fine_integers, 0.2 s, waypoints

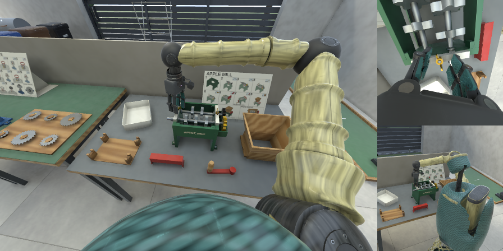R 623 -135 218, -1 0 -100, -60 80 1, 46. Base. Head -19 46. Camera 126 -26 601, 66 -23 -72, -32 -95 0
62334,-13542,21816,9927,-29748,-75,4594,0,0,0,-3305,7992

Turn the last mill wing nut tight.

62377,-13618,21804,12746,-28654,-74,598,-6,0,-2,-3302,7993
